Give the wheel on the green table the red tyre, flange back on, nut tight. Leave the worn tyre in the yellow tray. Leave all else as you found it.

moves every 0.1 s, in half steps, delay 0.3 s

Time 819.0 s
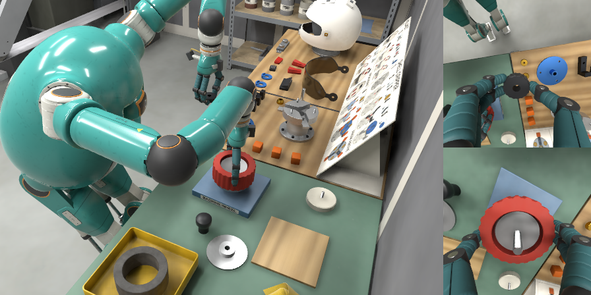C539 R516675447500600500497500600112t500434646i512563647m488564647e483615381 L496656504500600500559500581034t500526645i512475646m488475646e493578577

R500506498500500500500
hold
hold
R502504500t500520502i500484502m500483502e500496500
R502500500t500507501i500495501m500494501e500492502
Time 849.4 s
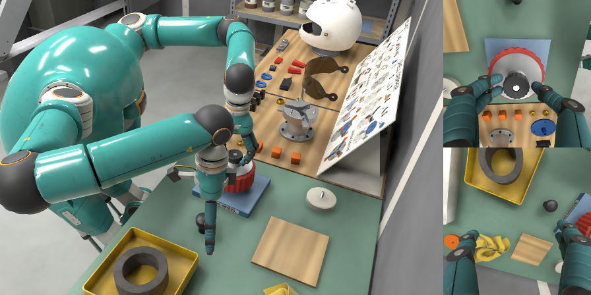C539 R501652379500600500497500600126t500425646i512574647m488574647e432603351 L515667447500600500408500540047t500533645i512469647m488468646e512610522

L500500500498390498500
L502500500498390498500
L500500500498392498500e498482500
L500500500498392498500
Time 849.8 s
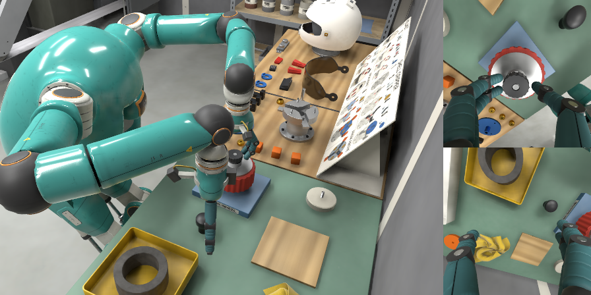C539 R501652379500600500497500600126t500425646i512574647m488574647e432604351 L515667447500600500408500461047t500533645i512469647m488468646e511607522

L500500500500390498500
L500500502500390500500
L500498500498392498500
L502500500498392498500
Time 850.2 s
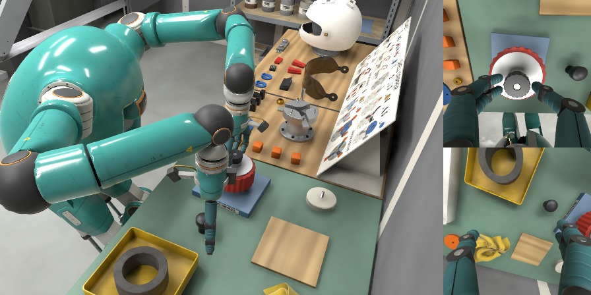C539 R501651379500600500497500600126t500425646i512574647m488574647e432603351 L515667447500600500466500406047t500533645i512469647m488468646e510604522

L500500500498390498500e494480497
L500500500498390498500
L500500500498392500500
L500500500500392500500
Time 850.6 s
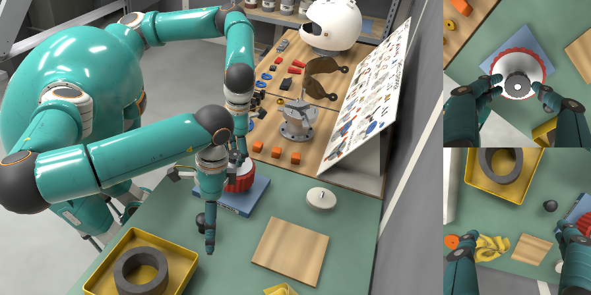C539 R501652379500600500497500600126t500425646i512574647m488574647e432603351 L515667447500600500545500411047t500533645i512469647m488468646e510601522

L500498500500392498500
L500500500500392498500
L500500500498390498500e490476497
L500500500498390498500
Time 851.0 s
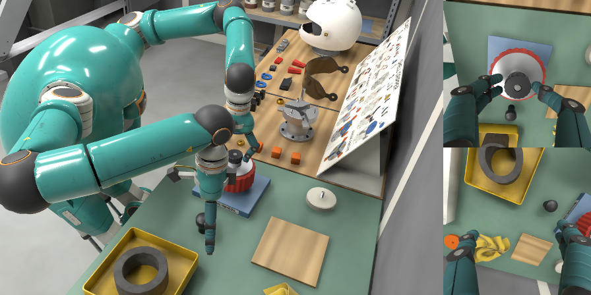C539 R501652379500600500497500600126t500425646i512574647m488574647e432603351 L515667447500600500598500482047t500533645i512469647m488468646e508596521

L500498500498398500500t500497500i500504500m500504500
L500500500498430500500t500496500i500505500m500505500
L502500500500466500500t500496500i500505500m500505500
L500500502500484500500t500499500i500505500m500505500
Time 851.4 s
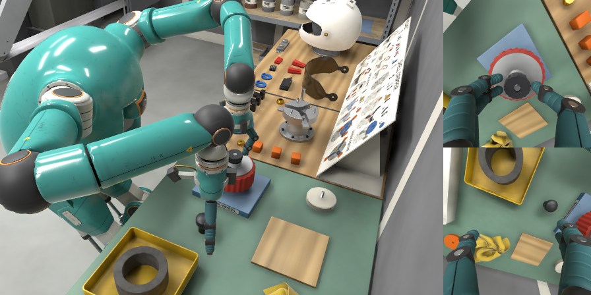C539 R501652379500600500497500600126t500425646i512574647m488574647e432603351 L515667447501600500586500551047t500533645i512469647m488468646e506593520

L500500500500490500500t500502500i500505500m500505500
L500500500500492500500i500505500m500499500
L502500500500502500500t500492498i500506498m500506498
L502500502500544500500t500482495i500511496m500513496
